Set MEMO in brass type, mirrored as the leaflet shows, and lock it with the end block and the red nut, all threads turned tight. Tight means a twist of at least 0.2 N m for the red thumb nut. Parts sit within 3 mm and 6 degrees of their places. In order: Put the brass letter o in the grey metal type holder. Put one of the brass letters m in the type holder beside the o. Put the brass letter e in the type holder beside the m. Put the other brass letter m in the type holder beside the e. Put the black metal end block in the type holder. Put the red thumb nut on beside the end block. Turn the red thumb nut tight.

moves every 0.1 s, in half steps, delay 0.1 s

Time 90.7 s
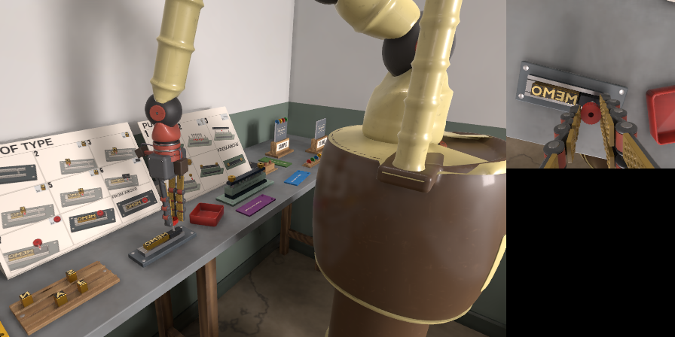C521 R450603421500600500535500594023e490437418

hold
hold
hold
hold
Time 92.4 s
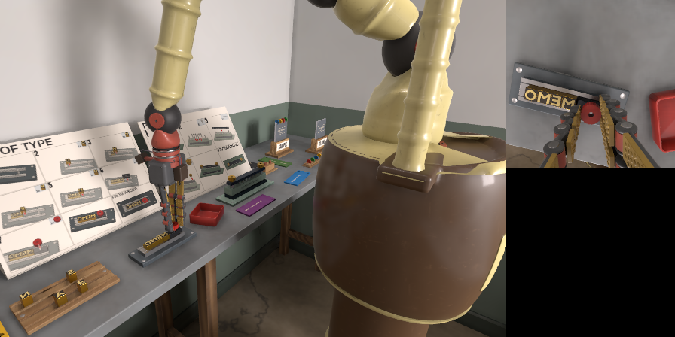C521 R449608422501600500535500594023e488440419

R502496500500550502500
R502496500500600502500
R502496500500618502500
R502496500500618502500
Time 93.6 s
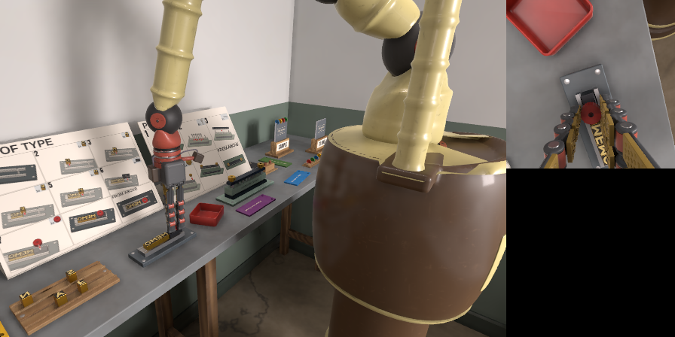C521 R449608422500600500541500409023e488440418

R504496499498618502500
R504496499498620502500
R504496499498620500500
R504496499498618500500
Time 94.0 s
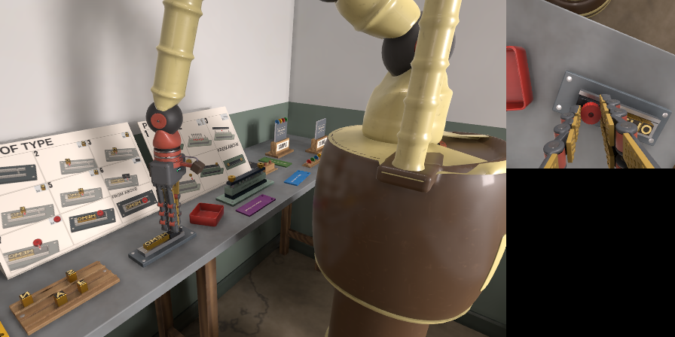C521 R449608422500600501455500411023e488440418

R504496499498618502500
R502496498498618502500
R502496498498618502500
R502496498498620502500
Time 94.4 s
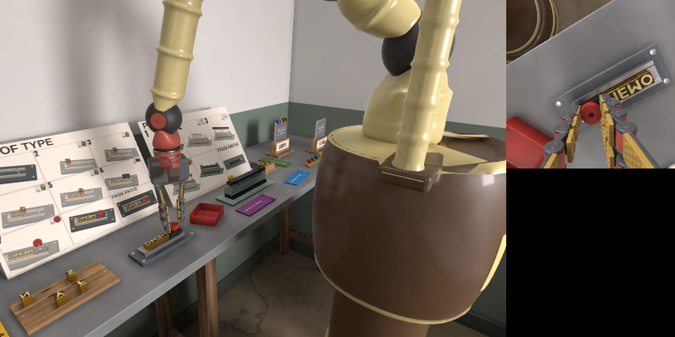C521 R450608422500600501402500478023e489441418

R502496498498620502500
R502496498498618502500
R502496498498618502500
R502496498500618502510
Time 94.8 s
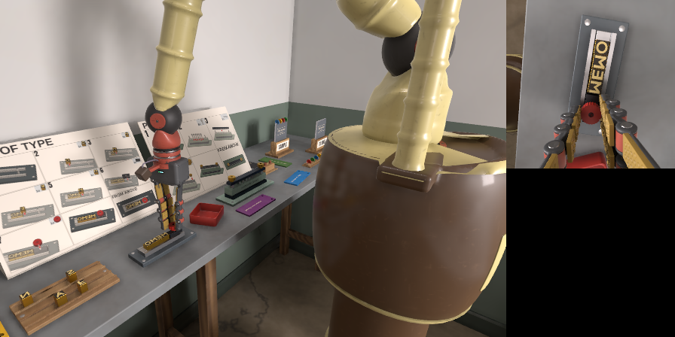C521 R450608422500600500421500562023e489441418

R502496498500618502500
R502496500498610502500
R502496500498570502500
R502496500500526500500
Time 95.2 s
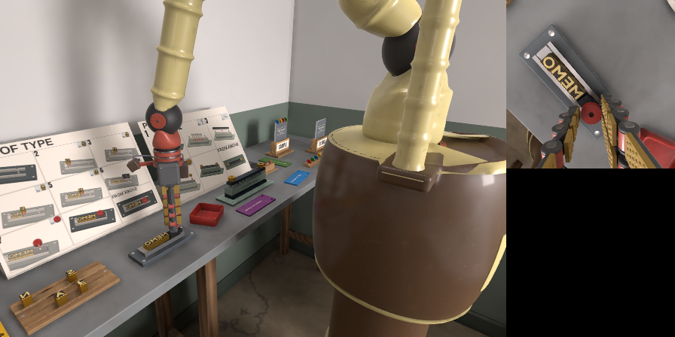C521 R449608421500600500484500599033e489441418

hold
hold
hold
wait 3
R504496501
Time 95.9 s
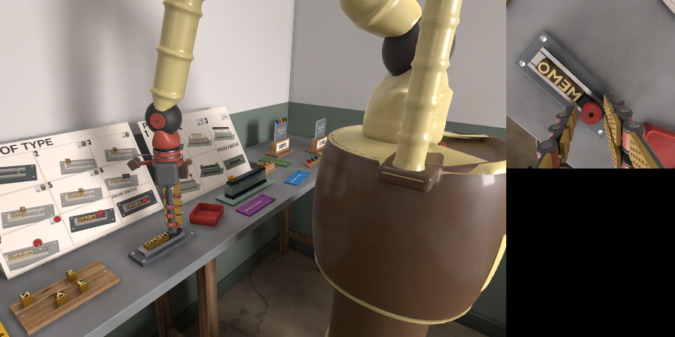C521 R450608422500600500485500599033e489441418

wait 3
R504496501500450500500
R504496501500402500500
R504496501500382500500
R504496501500380500500
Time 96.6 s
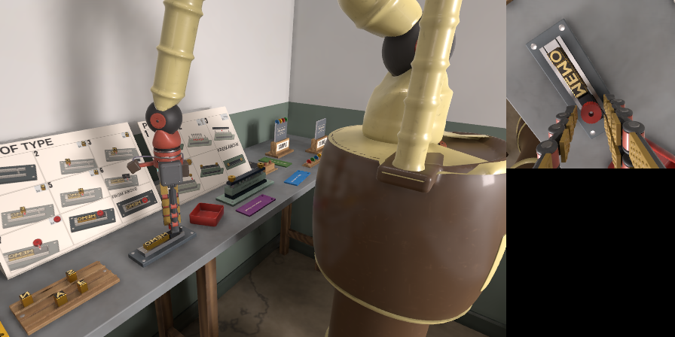C521 R450608422500600500452500587033e489441418

R504496501502382500500
R504496501502382500500
R504498501500380500500
R502496500500380500500
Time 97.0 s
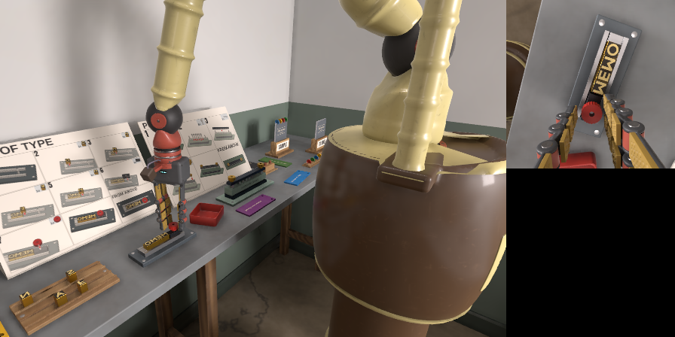C521 R450608422500600500400500506033e489441418

R502496500500382500500
R502496500500388500500
R504498501500414500500
R502496502500444500500
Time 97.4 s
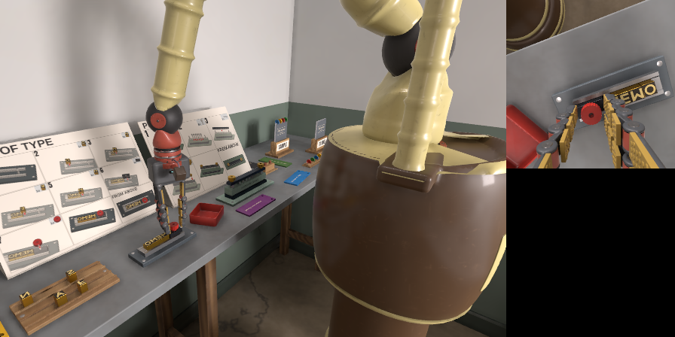C521 R450608422500600500429500429033e489441419

R502496502500458500500
R502496500502460502500
R502496498502460502500
R502496498500462500500
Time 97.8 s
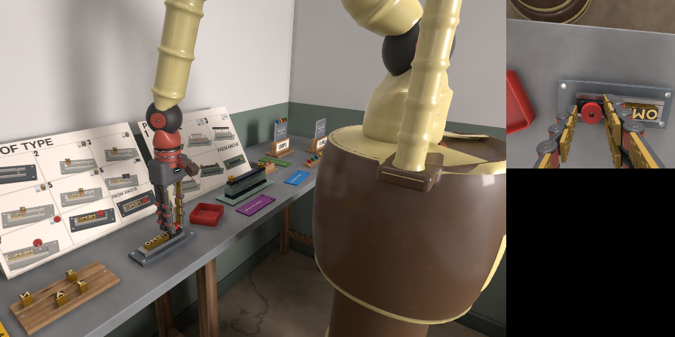C521 R450608422500600500457500410033e490441418

R504496501500462500500
R504498501500462500500
R504498501500460500500
R502496500500460500500
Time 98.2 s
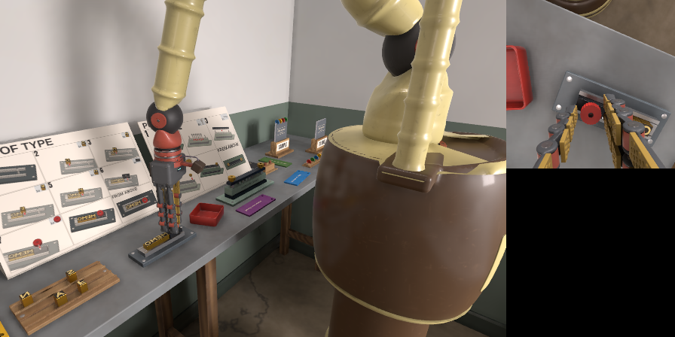C521 R450608422500600500485500401033e490441419

R502496500500462500500
R502496500500456500500
R504498501502428500500
R504496501502398500500
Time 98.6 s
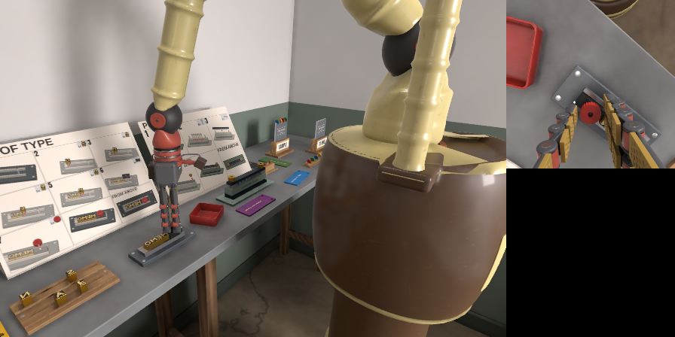C521 R449608422500600500519500402033e490441419

R502496498500384500500
R502496498500382500500
R502496500502382500500
R502496500502380502500
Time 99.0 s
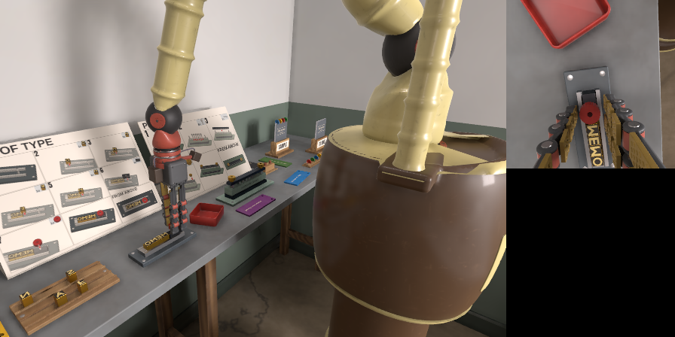C521 R450608422500600500587500450033e490441418

R502496498500380500500
R504496501500382500500
R502496500502382500500
R504496501502382500480
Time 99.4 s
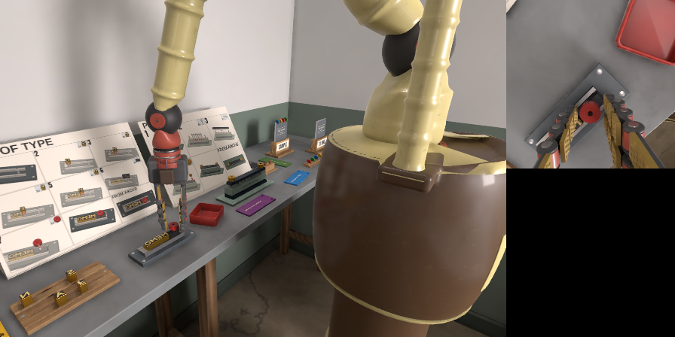C521 R450608422500600500597500526033e490441418

R504496499500380500500
R504496501500388500500
R504498501500430500500
hold
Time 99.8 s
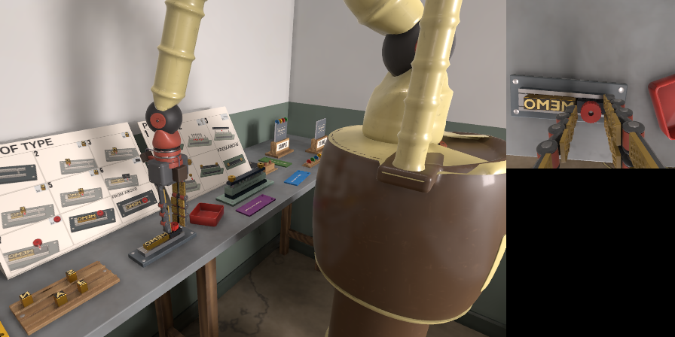C521 R450608422500600500536500593033e490441418

hold
R504496501500508502500
R502496500500550502500
R502496500500594500500
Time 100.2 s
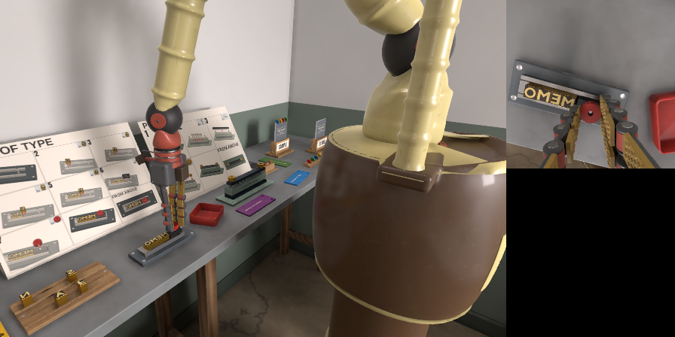C521 R450608422500600500538500592024e490441418

R502496500498616500500
R502496500498618500500
R502496500498618500500
R504496501500620500500
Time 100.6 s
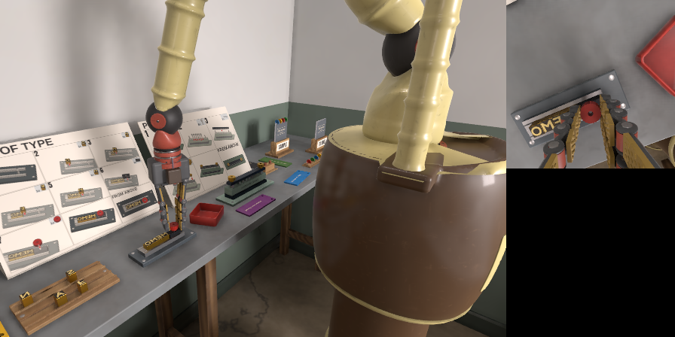C521 R450608421500600500590500543024e490441418

R504496501500620500500
R504496503498618500500
R504496503498618502500
R506496503500620500500
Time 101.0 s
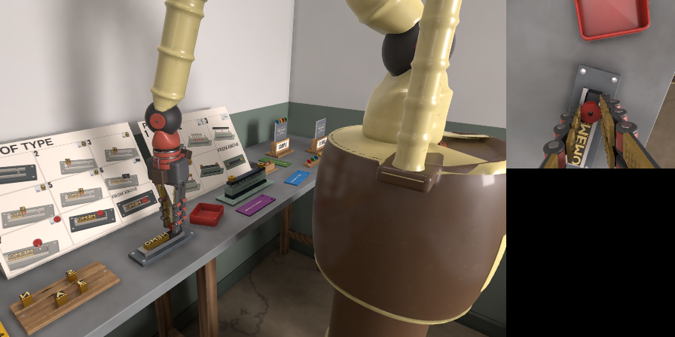C521 R449608421500600500590500456023e491441418

R506496501500620500500
R506496501498618500500
R506496501498618500500
R506496501498620500500
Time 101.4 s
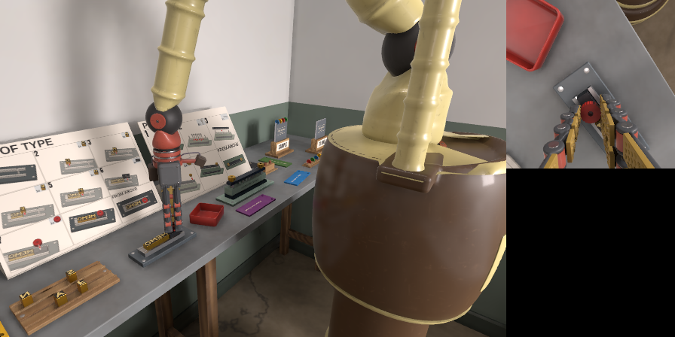C521 R449608422499600500511500401023e491442418

R506496501498620500500
R506496501498618500500
R506496499498618500500
R506496499498620500500
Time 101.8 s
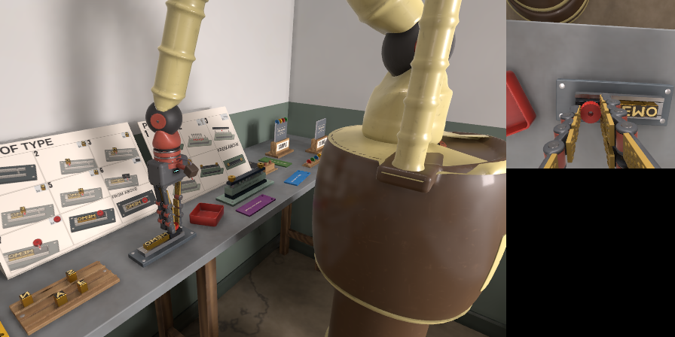C521 R449608422500600501430500429023e491442418

R506496499498620500500
R506496499498618502500
R506496499498618502500
R507496497498618502500
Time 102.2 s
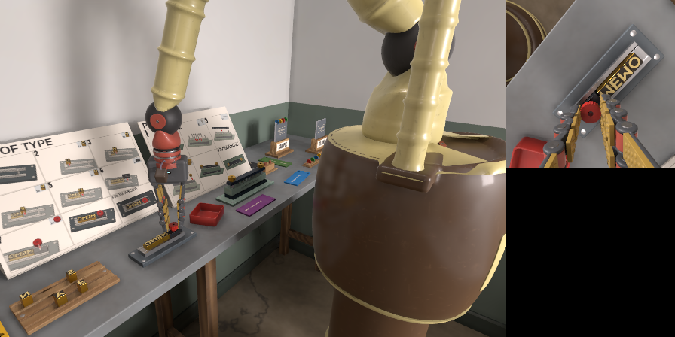C521 R449608422500600500400500510023e491442418

R505496497498620500500
R505496497498620500510
R505496497498618500509
R504496499498610500500
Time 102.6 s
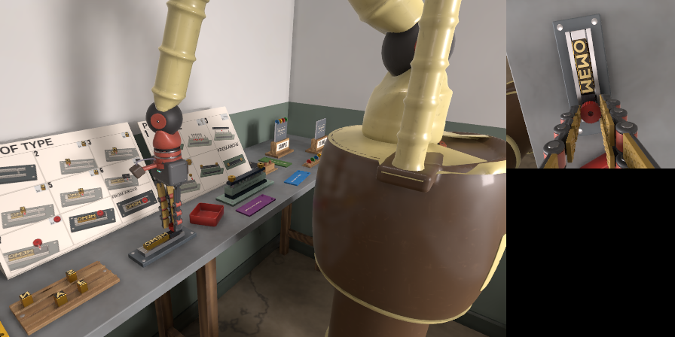C521 R450608422500600500445500584023e492442418

R504496499500570500500
R502496498500526500500
hold
hold
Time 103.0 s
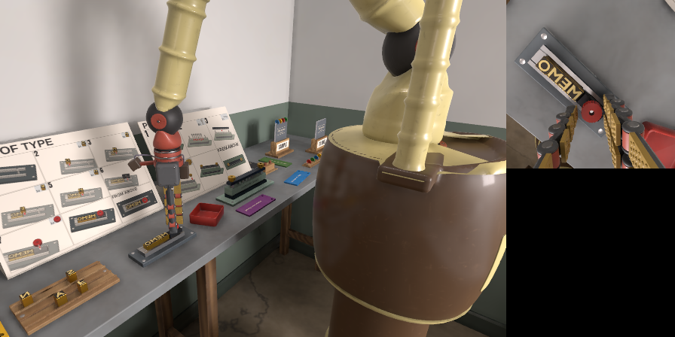C521 R450608421500600500485500599033e492442418

hold
hold
hold
R504496501500450502500
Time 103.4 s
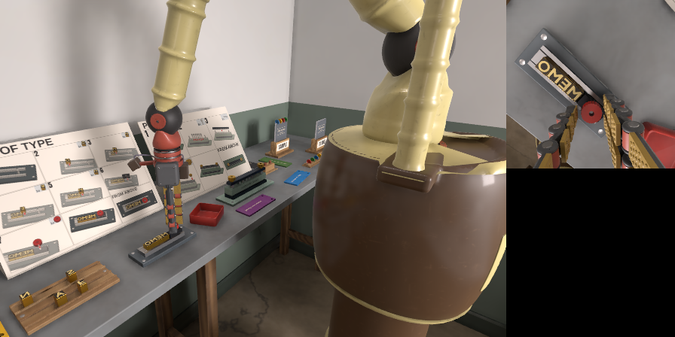C521 R450608421500600500485500599033e492442418

R504496501500400500500
R504496503502382500500
R502496502502382500500
R502496500500382500500
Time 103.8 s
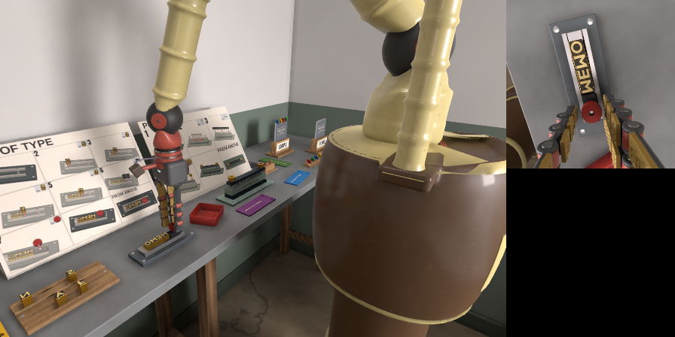C521 R450608422500600500418500557033e492442418

R502496500500380500500
R502498500500380500500
R504498501502382500500
R504496501502382500500
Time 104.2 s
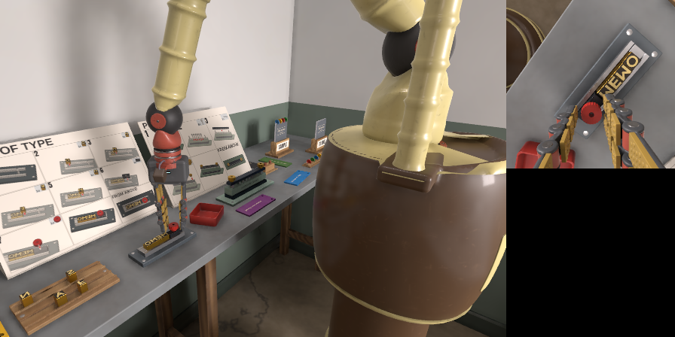C521 R450608422500600500404500472033e492442418

R502496500500382500500
R500496500500382500500
R502496500500386500500
R502496500500414500500
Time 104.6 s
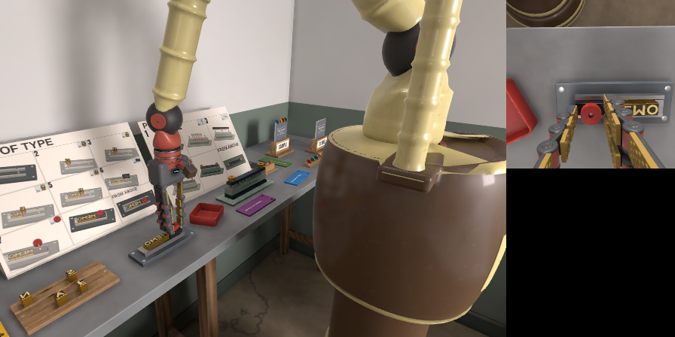C521 R450608422500600500460500408033e492442418

R502496500500444500500
R502496500502458500500
R504496501502460502500
R504496501500462502500
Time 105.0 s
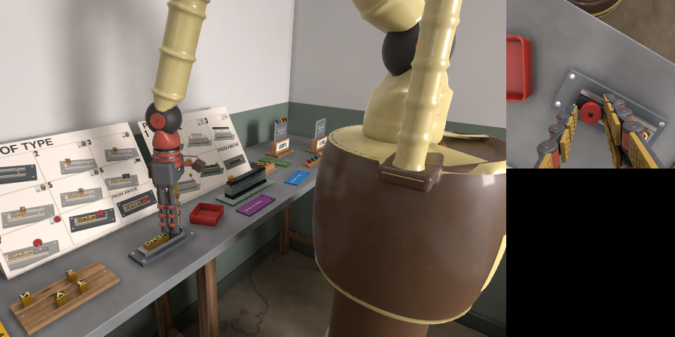C521 R449608422500600500496500400033e492442418

R504496501500456500500
R502496500500428500500
R502498498500398500500
R502498500502384500500
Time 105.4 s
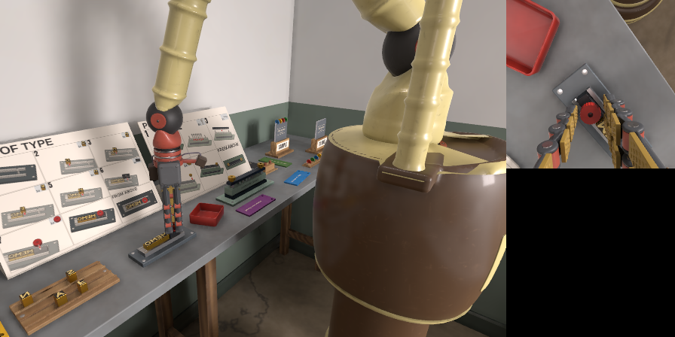C521 R450608422500600500548500412033e492442418

R502496500502382500500
R502494498502382500500
R502496498500382500500
R504498501500380500500
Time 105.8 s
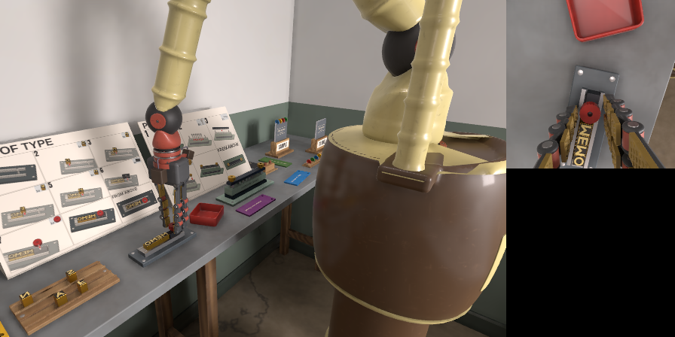C521 R450608421500600500598500482033e493442418

R504498501502380500500
R504496501502382502500
R502496498500382500480
R504496501500382500500
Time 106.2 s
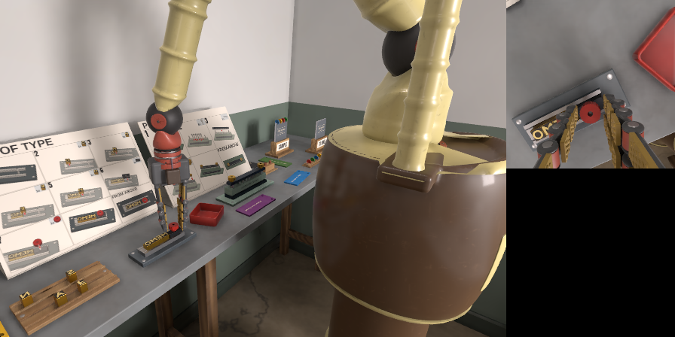C521 R450608421500600500576500565033e493442418

R504496501500390500500
R504496501500430500500
hold
R504496501500496500500
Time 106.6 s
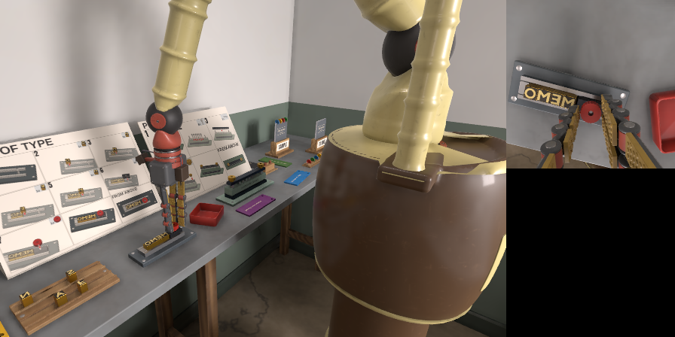C521 R450608422500600500533500595024e493443418

R504496501500508500500
R504496501500550500500
R502496500500594500500
R502496500500614500500
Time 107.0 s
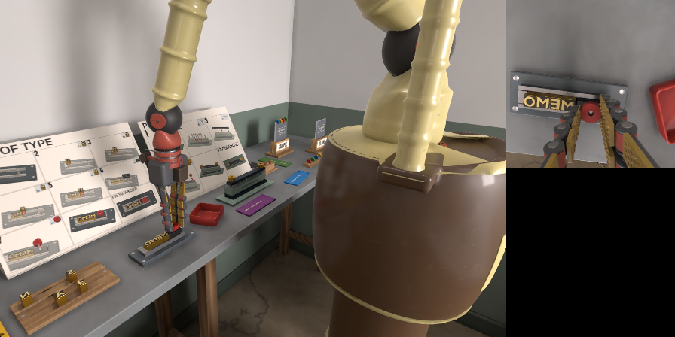C521 R450608421500600500564500577023e493443418

R504496501500618500500
R504496501500620500500
R504496501498620500500
R504496501498620502500
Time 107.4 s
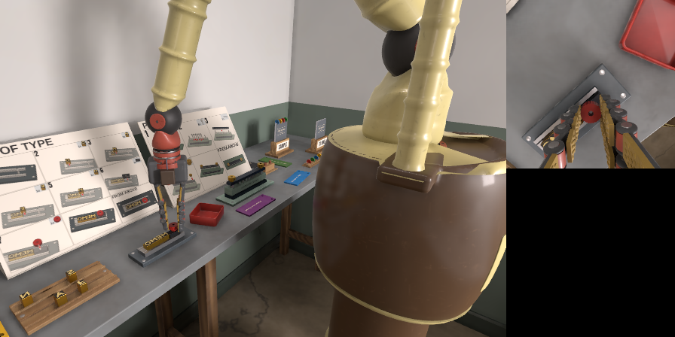C521 R449608421500600500600500499023e493443418

R504496501500620502500
R506496501500618500500
R506496501498618500500
R506496501498618500500
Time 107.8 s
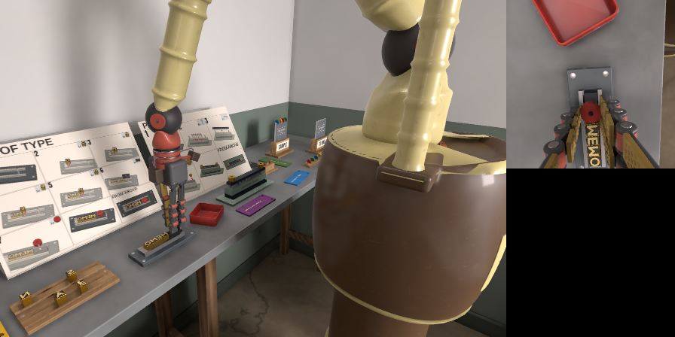C521 R449608422500600500562500422023e493443418

R506496501498620500500
R506496501498620500500
R506496501498618500500
R506498499498618500500
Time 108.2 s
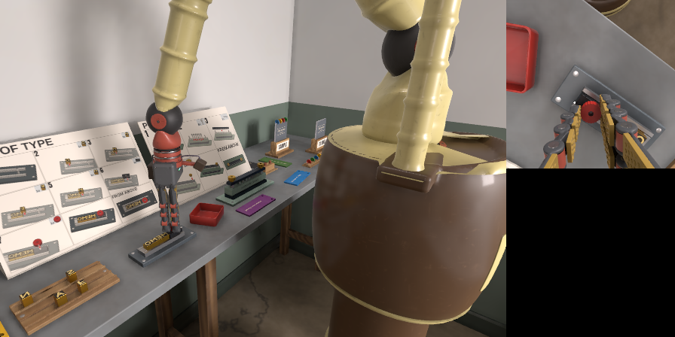C521 R449608422499600501478500402023e494443418

R506498499498620500500
R506496499496620499500
R506496499496618499500
R506496499498618500500
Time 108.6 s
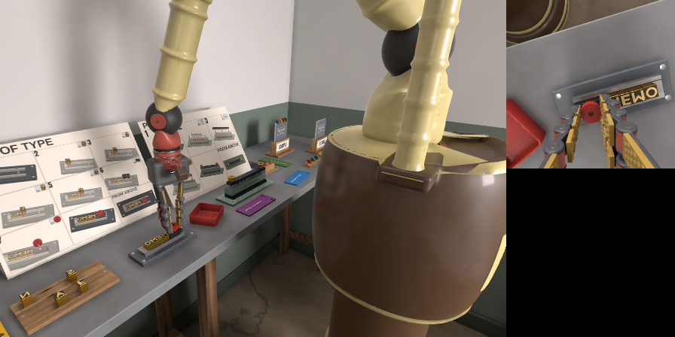C521 R449608422500600500410500456023e494443418

R506496499500620502500
R506496499498620502500
R504496499498618502500
R504496499498618500500
